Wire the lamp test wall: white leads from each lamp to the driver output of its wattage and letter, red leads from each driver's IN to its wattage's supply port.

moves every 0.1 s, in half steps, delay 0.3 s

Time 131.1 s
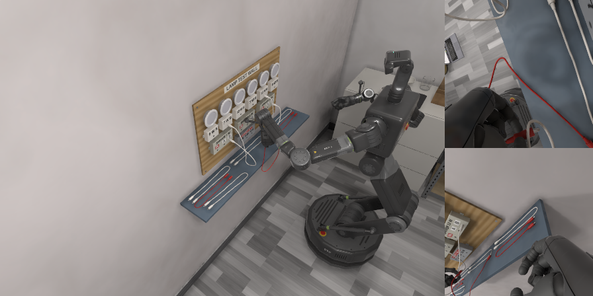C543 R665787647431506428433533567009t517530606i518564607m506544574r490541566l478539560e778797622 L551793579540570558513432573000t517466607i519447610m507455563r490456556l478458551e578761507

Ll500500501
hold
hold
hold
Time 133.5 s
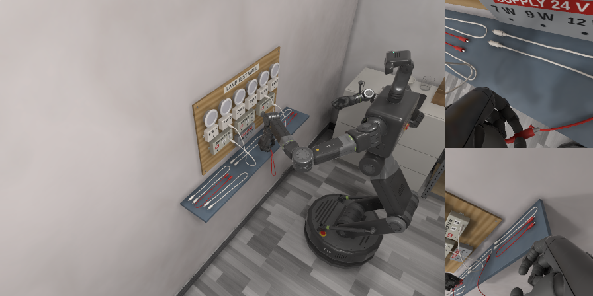C543 R665787647431506428433533567009t517530606i518564607m506544574r490541566l478539560e778797622 L551800567548587510583451528000t517466607i519447610m507455563r490457555l478458551e578752496

hold
Lm500500501l501500501
hold
hold
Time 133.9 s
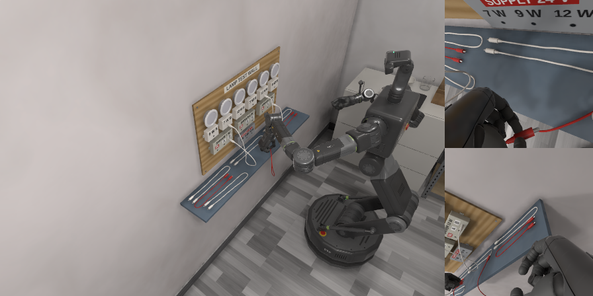C543 R665787647431506428433533567009t517530606i518564607m506544574r490541566l478539560e778797622 L551800566545589505587454520001t517466607i519447610m507454562r490457555l478458550e578752495

hold
hold
hold
hold
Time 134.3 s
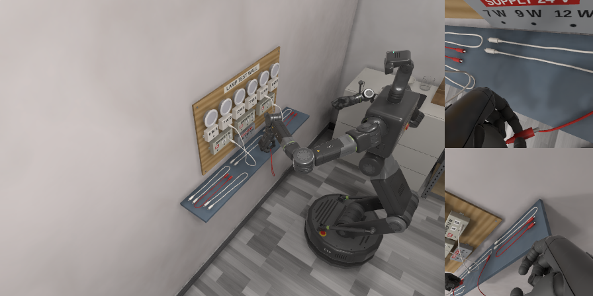C543 R665787647431506428433533567009t517530606i518564607m506544574r490541566l478539560e778797622 L551800566546589506587454521001t517466607i519447610m507454563r490456555l478458551e578752495

hold
hold
hold
hold
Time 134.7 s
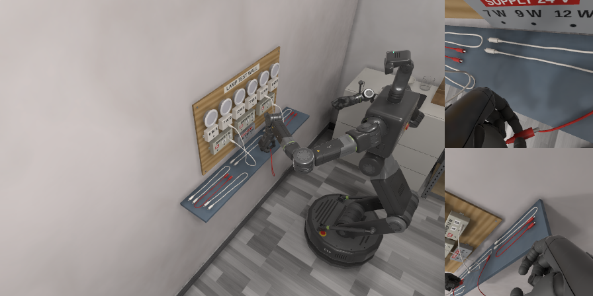C543 R665787647431506428433533567009t517530606i518564607m506544574r490541566l478539560e778797622 L551800566546589506587454521001t517466607i519447610m507454563r490456555l478458551e578752495

hold
hold
hold
L504494508504492498500
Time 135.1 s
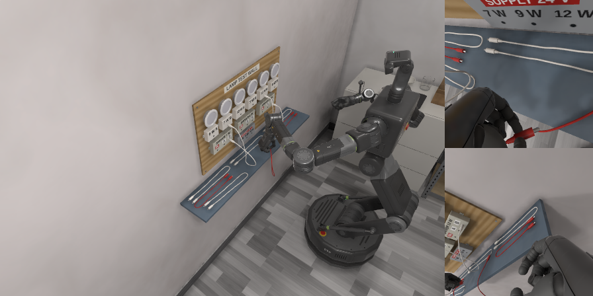C543 R665787647431506428433533567009t517530606i518564607m506544574r490541566l478539560e778797622 L551800566546589506587454521001t517466607i519447610m507454563r490456555l478458551e578752495

L509490518510482496500
L513486531518470493500
L512486539525460489500
L502486542529454487500
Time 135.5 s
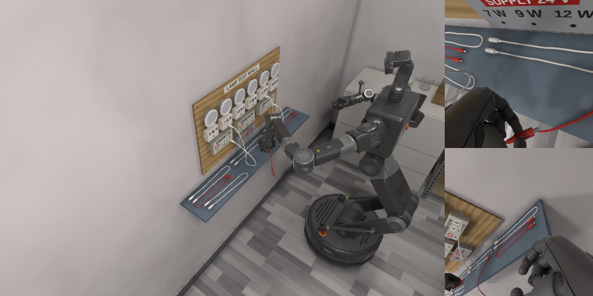C543 R665787647431506428433533567009t517530606i518564607m506544574r490541566l478539560e778797622 L551800567546589507586454521001t517466607i519447610m507454563r490456555l478458551e578752495

L492488544529452487500
L478492543529452489500
L470496541531454489500
L460498540531452489500e502510502
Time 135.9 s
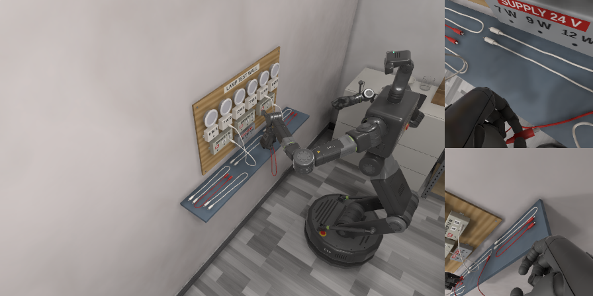C543 R665787647431506428433533567009t517530606i518564607m506544574r490541566l478539560e778797622 L553798573547584527578447532001t517466607i519447610m507454563r490456555l478458551e578754495

L456498540531452487500t502487493i503513491e502510504
L454500540529452487500
L456502538527456489500t503485492i504515490
L463500532522462493500t503483490i504517488
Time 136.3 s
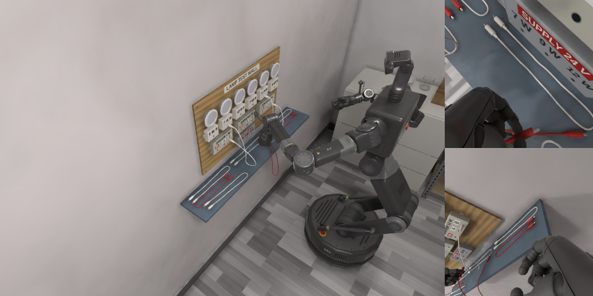C543 R665787647431506428433533567009t517530606i518564607m506544574r490541566l478539560e778797622 L547796583538571560559432543001t517466607i519447610m507454563r490456555l478458551e579756496

L473498523516472495500t503481489i504518486
L485498511510484496500t502485492i503515490m500500499
Lt502488494i503512492
hold
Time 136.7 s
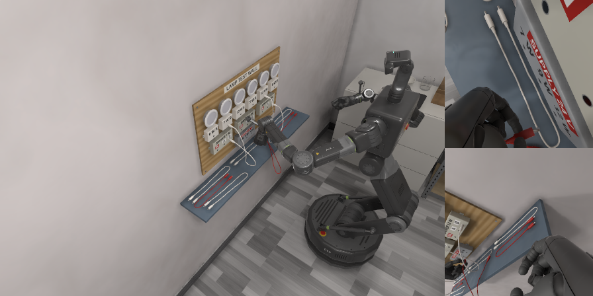C543 R665787647431506428433533567009t517530606i518564607m506544574r490541566l478539560e778797622 L538796591522556580541420545000t517466607i519447610m507454563r490456555l478458551e579759498

hold
Lm500500501
L496498502498498500500
L490498504498492500500
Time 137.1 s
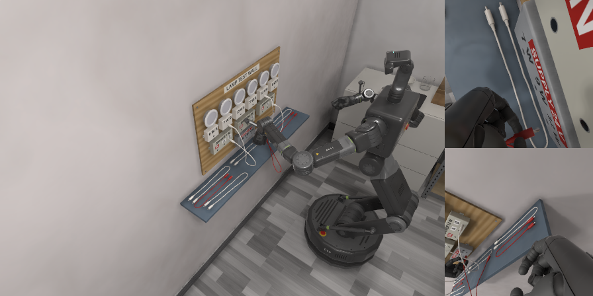C543 R665787647431506428433533567009t517530606i518564607m506544574r490541566l478539560e778797622 L536796593517552584536418544001t517466607i519447610m507454562r490456555l478458551e579760498

L486498507498490500500
L486498509
L488498509
L490498508500498502500
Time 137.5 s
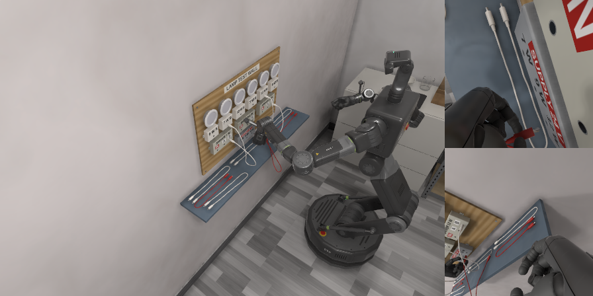C543 R665787647431506428433533567009t517530606i518564607m506544574r490541566l478539560e778797622 L535795593515553584535418545000t517466607i519447610m507455563r490456555l478458551e579760499

L492498506502494504500
L494496504504490506500
L492496504504490504500t503486492i503514490
L490494508t504484491i504516488
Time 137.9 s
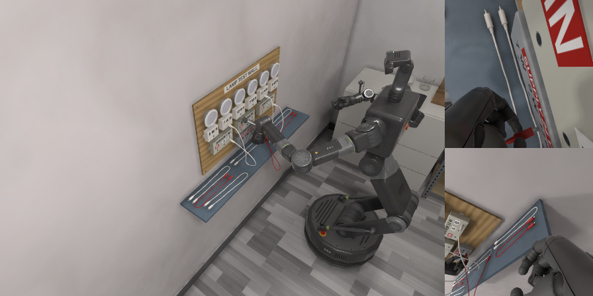C543 R665787647431506428433533567009t517530606i518564607m506544574r490541566l478539560e778797622 L532795594512553584534418547000t516466607i519447610m507454563r490456555l478458551e579760501

L487494511502498502500t504482490i504518487
L483492515t505480488i505520485
L483492515t505478486i505521483
Lt505477486i505522482
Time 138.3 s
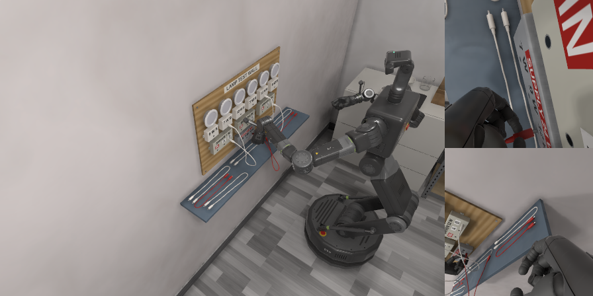C543 R666786647431506428433533567009t517530606i518564607m506544574r490541566l478539560e778797622 L532795595507552585533418547000t516466607i519446610m507454563r490456555l478458551e579760501

hold
hold
hold
hold
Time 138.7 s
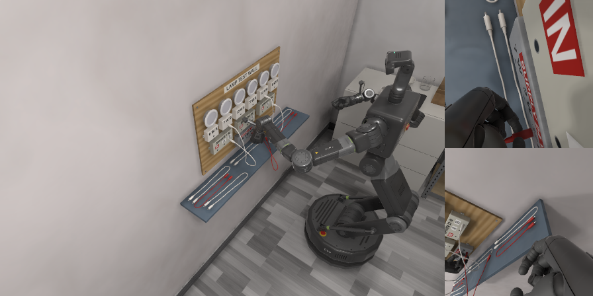C543 R666786647431506428433533567009t517530606i518564607m506544574r490541566l478539560e778797622 L530795596506552585534419547000t515465607i519446610m507454563r490456555l478458551e578760503

L500496502
L506496496
L508498496
hold
hold
